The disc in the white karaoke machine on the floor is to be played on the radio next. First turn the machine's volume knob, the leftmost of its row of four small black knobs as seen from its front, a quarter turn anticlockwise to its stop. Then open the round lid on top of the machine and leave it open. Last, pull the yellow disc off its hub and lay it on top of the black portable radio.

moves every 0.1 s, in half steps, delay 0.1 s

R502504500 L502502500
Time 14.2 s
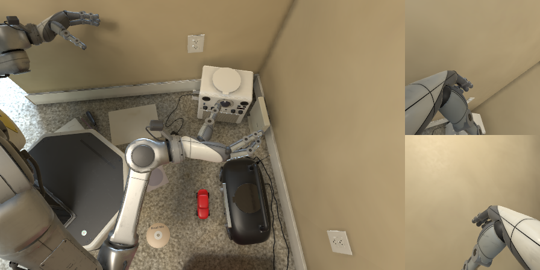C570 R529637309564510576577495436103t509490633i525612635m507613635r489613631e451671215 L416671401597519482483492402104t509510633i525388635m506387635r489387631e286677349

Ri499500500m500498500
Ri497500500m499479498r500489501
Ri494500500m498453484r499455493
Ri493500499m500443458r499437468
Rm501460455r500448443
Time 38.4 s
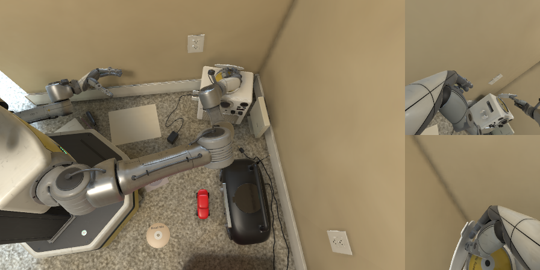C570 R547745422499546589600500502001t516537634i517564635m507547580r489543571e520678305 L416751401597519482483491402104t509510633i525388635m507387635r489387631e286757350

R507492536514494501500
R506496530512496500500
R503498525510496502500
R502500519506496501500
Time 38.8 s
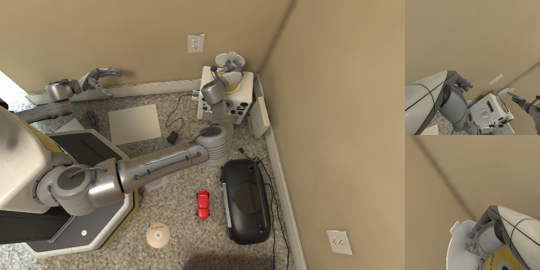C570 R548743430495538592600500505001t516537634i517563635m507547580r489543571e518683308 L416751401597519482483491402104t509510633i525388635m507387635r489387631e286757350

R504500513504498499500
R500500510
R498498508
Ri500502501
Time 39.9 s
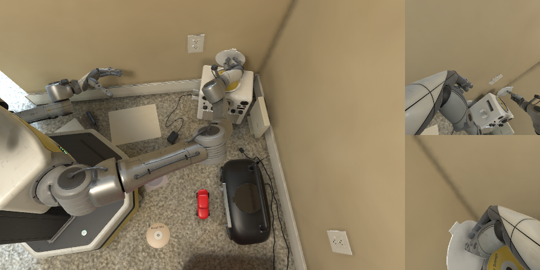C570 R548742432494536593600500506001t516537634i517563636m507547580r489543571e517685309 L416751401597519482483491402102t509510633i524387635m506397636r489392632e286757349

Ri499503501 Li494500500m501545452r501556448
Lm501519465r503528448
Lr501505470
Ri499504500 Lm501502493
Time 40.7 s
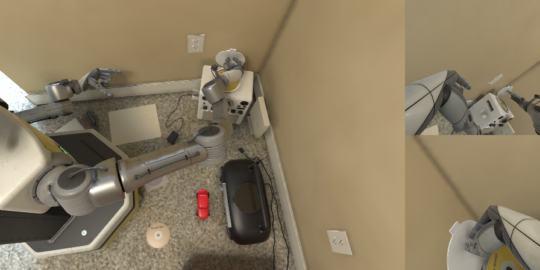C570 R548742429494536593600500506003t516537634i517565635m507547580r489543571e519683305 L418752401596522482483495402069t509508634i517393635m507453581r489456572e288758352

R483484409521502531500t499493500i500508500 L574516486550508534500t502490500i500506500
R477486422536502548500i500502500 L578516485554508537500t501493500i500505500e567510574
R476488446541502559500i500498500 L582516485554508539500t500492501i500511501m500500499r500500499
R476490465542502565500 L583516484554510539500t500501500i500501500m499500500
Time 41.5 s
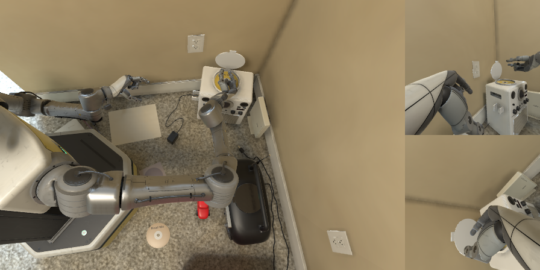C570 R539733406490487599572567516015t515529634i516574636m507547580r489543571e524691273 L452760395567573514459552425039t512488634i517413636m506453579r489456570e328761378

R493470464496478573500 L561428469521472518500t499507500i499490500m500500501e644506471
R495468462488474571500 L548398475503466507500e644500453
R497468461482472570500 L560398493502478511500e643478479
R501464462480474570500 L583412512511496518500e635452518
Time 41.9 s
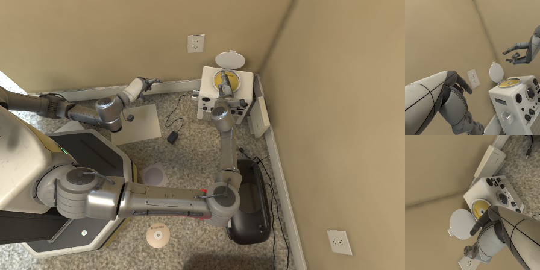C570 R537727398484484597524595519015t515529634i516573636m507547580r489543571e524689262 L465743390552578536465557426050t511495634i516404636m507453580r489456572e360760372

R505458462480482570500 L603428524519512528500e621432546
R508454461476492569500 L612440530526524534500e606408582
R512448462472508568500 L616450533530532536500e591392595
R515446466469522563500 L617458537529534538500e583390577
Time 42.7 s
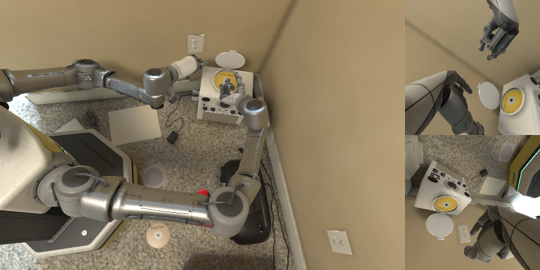C570 R543708384506511599436576495015t515529634i516573636m507547580r489543571e525663257 L514720404524579556415545472051t511495634i516403636m507453580r489456572e403715395

R505484493489512514500 L613470536527538538500
L604474531524536535500e572368475
R500500498 L586478527521530529500e562374463
L562478526515522519500e548408450
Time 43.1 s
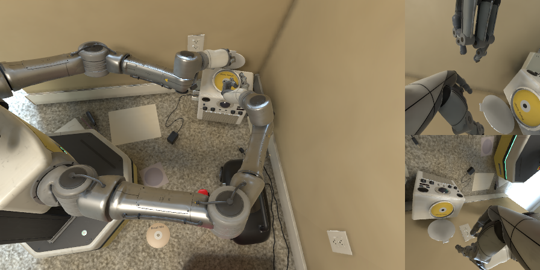C570 R545705382513520597428569495015t515529634i516573636m507547580r489543571e525660257 L538713412517572567402520504051t511495634i516403636m507453580r489456572e419687388

L532486514507514507500e525458468
L509496506e505492495
Le497502506
hold
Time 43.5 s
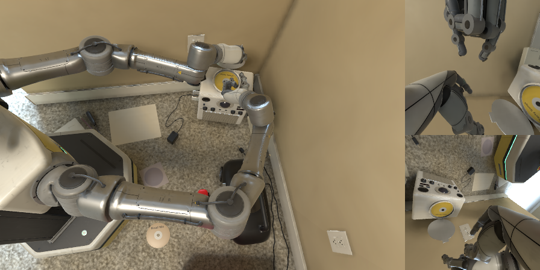C570 R545705382513520597428570495015t515529634i516573636m507547580r489543571e525660257 L544711414518570569402513512051t511495634i516403636m507453580r489456572e422681384

R498500500
hold
L498502500
L498502500
L498502500
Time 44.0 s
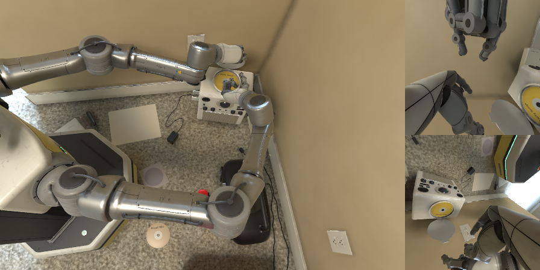C570 R545705382513520597428570495015t515529634i516573636m507547580r489543571e525660257 L544711414519570569402514513051t511495634i516403636m507453580r489456572e422681384

hold
hold
hold
R500504500 L500504500
R500512500e500514500 L500512500e502510498
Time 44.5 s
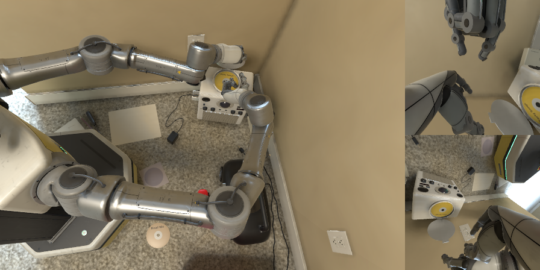C570 R545706382513519597428570495015t515529634i516573636m507547580r489543571e525660257 L544712414519570569402514513051t511495634i516403636m507453580r489456572e422682384

R500524500e500528500 L498524500e502524500
R498534500e500534500 L498534500e500534500
R498542500e500536500 L498544498e500538498
R498540498e500534500 L500540498e500534498
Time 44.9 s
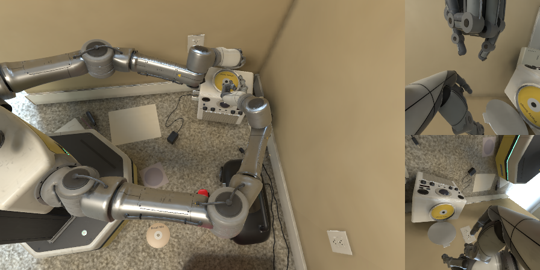C570 R545713382513520597428570495015t515529634i516573636m507547580r489543571e525667258 L544719414519570569402514513051t511495634i516403636m507453580r489456572e422688384

R500534498e500534500 L500534500e502534498
R500530500e500534500 L498530500e500534500
R500532500e500534502 L498532500e500532500
R498530500e500530500 L498528500e502530500
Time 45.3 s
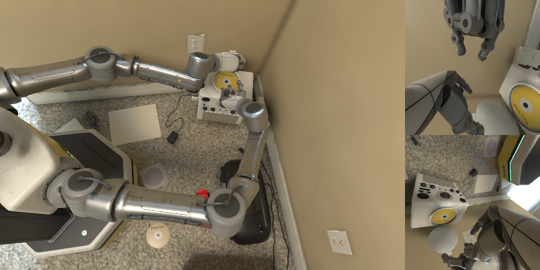C570 R545720382513519597428570495015t515529634i516573636m507547580r489543571e525675257 L544726414519570569402514513051t511495634i516403636m507453580r489456572e422696384

R498532500e500530500 L500530500e502530498
R500534500e500534500 L500534500e502532498
R500534500e500536500 L498536500e502536500
R498532500e500532500 L498532500e502534502
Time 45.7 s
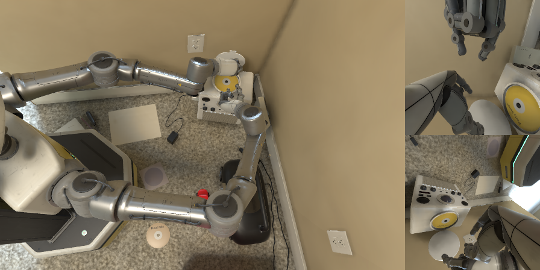C570 R545728382513519597428570495015t515529634i516573636m507547580r489543571e525682258 L544734414519570569402514513051t511495634i516403636m507453580r489456572e422703384

R498536500e500536500 L498534500e502536500
R500534500e500534500 L500532500e500534498
R500532500e500532500 L500532500e502532498
R498532498e500534500 L498532498e502534500
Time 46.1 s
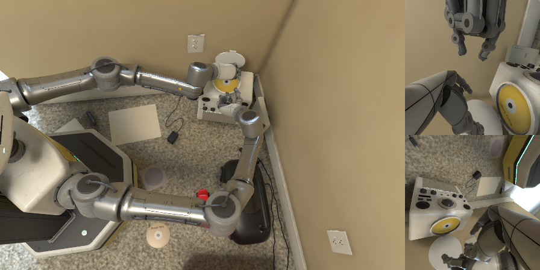C570 R545735383513519597428570495015t515529634i516573636m507547580r489543571e525689258 L544741414519570569402514513051t511495634i516403636m507453580r489456572e422710384

R498536498e500536500 L498538498e500536500
R500532500e500532500 L500532500e500532500
R500534500e500536502 L500534500e502534498
R500534500e500536500 L498534500e502536500
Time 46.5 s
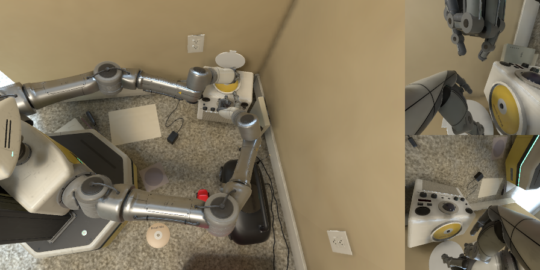C570 R545743382513520597428570495015t515529634i516573636m507547580r489543571e525697257 L544749414519570569402514513051t511495634i516403636m507453580r489456572e422718384

R498534500e500534500 L498534500e502536500
R498534500e500534500 L500534500e500532500
R500534500e500536500 L500534500e502534500
R500528500e500534500 L498528500e502534502
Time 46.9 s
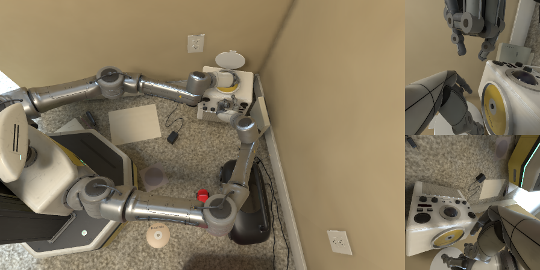C570 R545750382513520597428570495015t515529634i516573636m507547580r489543571e525705258 L544756414519570569402514513051t511495634i516403636m507453580r489456572e422726384

R500518500e500524500 L498518500e502524502
hold
hold
R498500498
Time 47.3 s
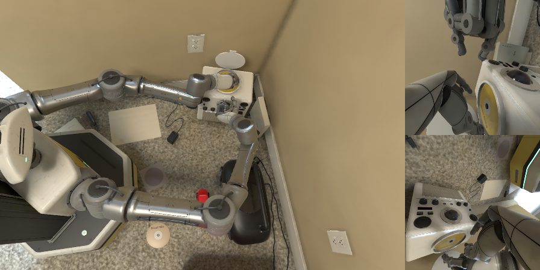C570 R545752383513519597428570495015t515529634i516573636m507547580r489543571e525708257 L544758414519570569402514513051t511495634i516403636m507453580r489456572e422728384

hold
hold
L500510508
L501518515e502500498
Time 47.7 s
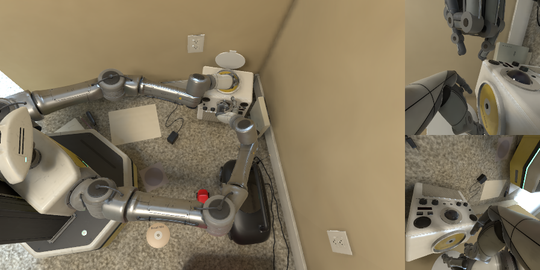C570 R545752382513519597428570495015t515529634i516573636m507547580r489543571e525707257 L544759415519570569402514513051t511495634i516403636m507453580r489456572e422729384

L501522516500502500500
L499520514
L498520508e500502500
L500518502e502496500
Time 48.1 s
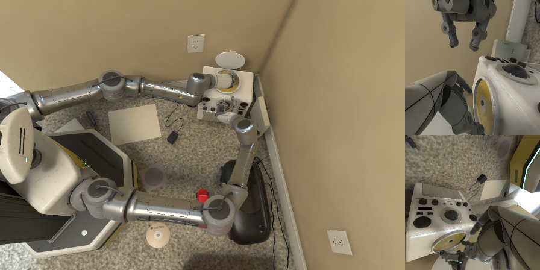C570 R545752382513520597428570495015t515529634i516573636m507547580r489543571e525708257 L544764418519570569402514514051t511495634i516403636m507453580r489456572e422729384

L496510501e496494509
L492506500e490496518
L492506500e495496515
L496510499e497500506
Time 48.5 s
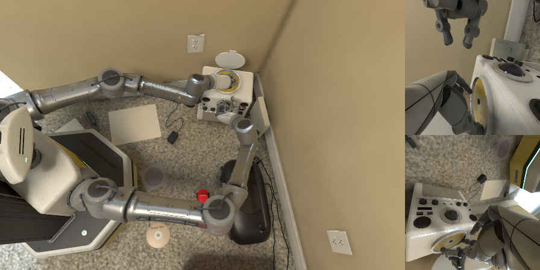C570 R545752382513520597428570495015t515529634i516573636m507547580r489543571e525708257 L543766418519570569402514513050t511494634i516403636m507453580r489456572e421728387

L500508500t500500499e500496498
L500510498t500501499e502494498
Le500500500
Lt500502500
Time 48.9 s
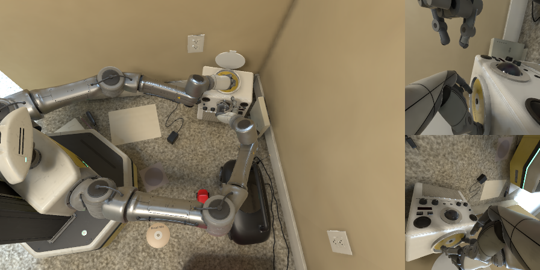C570 R545752382513519597428570495015t515529634i516573636m507547580r489543571e525708257 L543766418519570569402513514049t511493634i516403636m507453580r489456572e421727387

hold
L500508500
hold
Lt499503500
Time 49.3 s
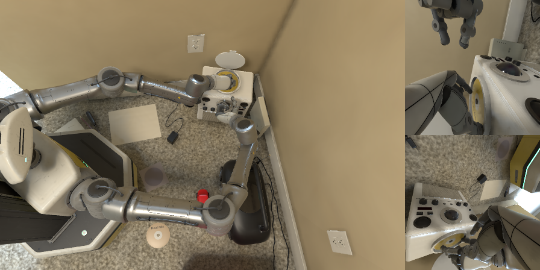C570 R545752382513519597428570495015t515529634i516573636m507547580r489543571e525708257 L543766418519570569402513514050t511494634i516403636m507453580r489456572e421727386

L498506500499500496500
L498500500498500487500e483504525
L496494501496498477500e476504540
L496494501495498475500
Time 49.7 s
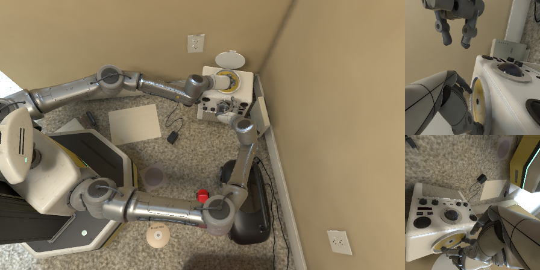C570 R545752382513520597428570495015t515529634i516573636m507547580r489543571e525708257 L543765418524569568403521513050t511494634i516403636m507453580r489456572e419727391

L498496500496500477500t499504499
L500498498497502483500
L500498498498500487500
L500498500498500487500
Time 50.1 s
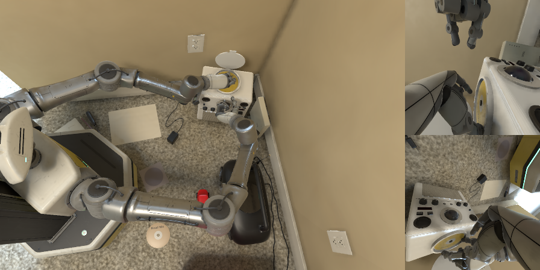C570 R545752382513519597428570495015t515529634i516573636m507547580r489543571e525708257 L543764418533567567406533513051t511495633i516403636m507453580r489456572e416730395

L498498500499500485500
L496496499498500481500
L496496501498500481500t500501500e483520515
L494496501498500481500
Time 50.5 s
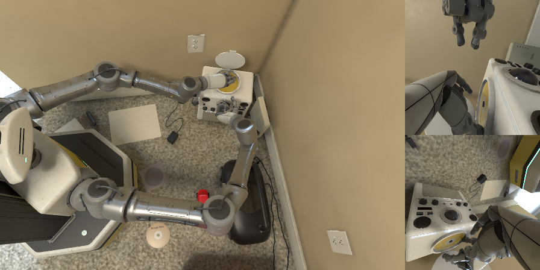C570 R545752382513519597428570495015t515529634i516573636m507547580r489543571e525708257 L543762418540564566411543512053t511497634i516403636m507453580r489456572e413734398

L494496501498500479500t500499500
L492496500498500479500
L492496500498500479500t500498500
L492494500498500479500
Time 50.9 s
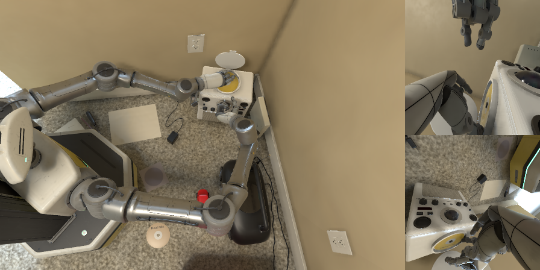C570 R545752382513519597428570495015t515529634i516573636m507547580r489543571e525708257 L542761418548559565417555511052t511496634i516403636m507453580r489456572e410739400

L494494501498502479500
L494496499497502483500t500499500
L496498499498500487500
L498500500t500498500
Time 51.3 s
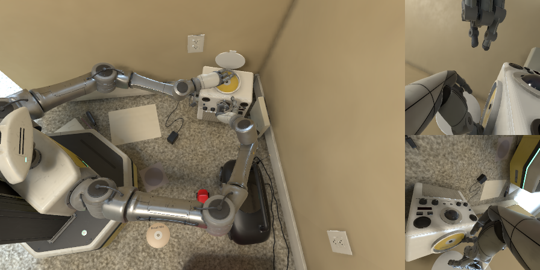C570 R545752382513519597428570495015t515529634i516573636m507547580r489543571e525708257 L541759418555554564424564510052t511496634i516403636m507453580r489456572e407744401

hold
hold
Rt500501500i500498500 L504500503502500509500t500497500
L509498506504500521500
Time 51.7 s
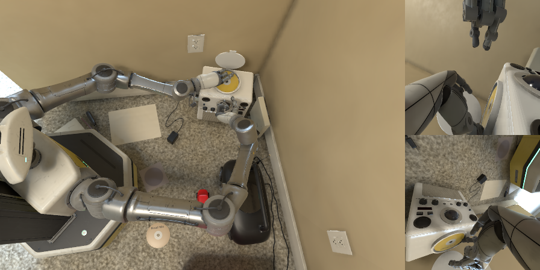C570 R545752382513520597428570495014t515529634i517573636m507547580r489543571e525708257 L541759419553555564423562511052t511496634i516403636m507453580r489456572e408743401

L513498509505504527500
L512502511506508530500
L514508513508512530500
L516510513509514528500t500501500
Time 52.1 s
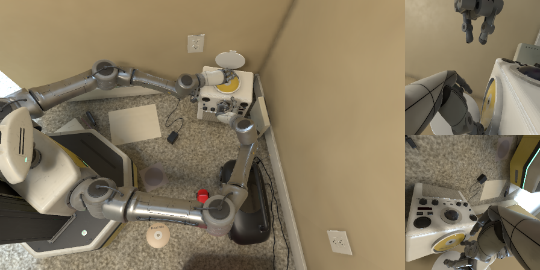C570 R545752382513520597428570495013t515530634i517572636m507547580r489543571e525708257 L544760421544562565412543518050t511494634i516403636m507453580r489456572e412733399

L513510515509514528500
L512510512508512524500
L510512510505508517500
L507516507502506511500
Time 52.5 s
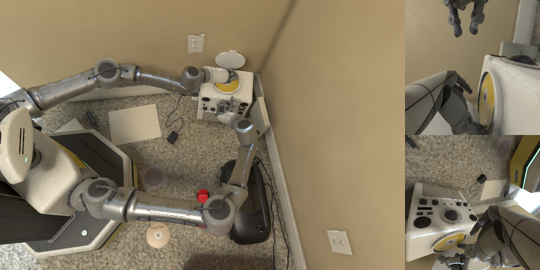C570 R545752382513520597428570495013t515530634i517572636m507547580r489543571e525708257 L546763424538566565408526528050t511494634i516403636m507453580r489456572e417726394

L503514505
L500514500
L503510494
R500502500498500498500 L506504489t499503500
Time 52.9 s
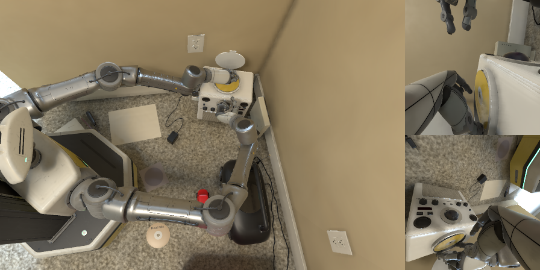C570 R545752382513519597428570495013t515530634i517572636m507547580r489543571e525708257 L547765425538566565408524530049t511493634i516403636m507453580r489456572e419726391

R504502503496494487500 L509504485498500498500
R509502508493488474500 L511504484499500496500e509506483
R512504511487482461500 L511502484495500493500e509504487
R514506513483476450500 L509500483491500492500
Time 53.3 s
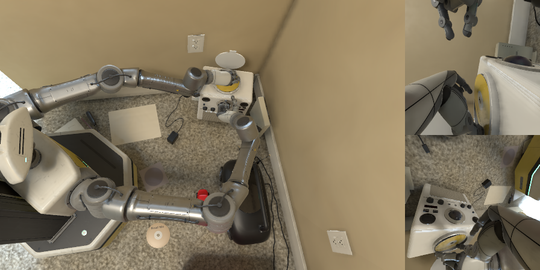C570 R546753384508523597443581486013t515530634i517572636m507547580r489543571e525705261 L549765422539566564408526530054t511498634i516403636m507453580r489456572e420726389

R515504515482474446500 L509500485490500490500t500497500
R515504515482476446500 L509498485486498487500t500496500
R513504515480476445500 L506496489483498482500e495516507
R515504515482476446500 L505494493481498480500t500496501e490520508
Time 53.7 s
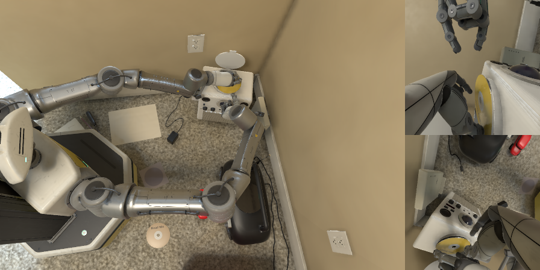C570 R549754387501534594485593467013t515530634i517572636m507547580r489543571e525698269 L551764419544568559410536526052t511496633i516403636m507453580r489456572e420728389

R511502514483478452500 L503494496480500480500e490528510
R510502512486480458500 L500494498480500480500
R508502510488486467500 L498496502483500480500
R505502507492490476500 L498498502489500486500t500499500e489532506
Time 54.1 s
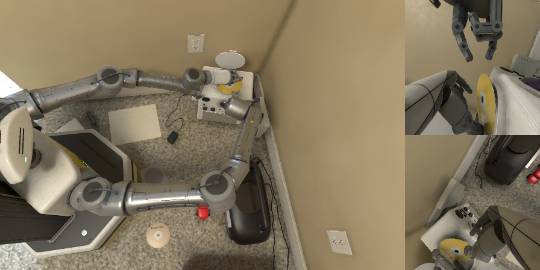C570 R552755389499544590520588457013t515530634i517572636m507547580r489543571e523693275 L551762419553569550416550520049t511493634i516403636m507453580r489456572e417734391

R501502504496494487500 L498502502494500491500
Lt500500499
Lt500501499
Lt500502499
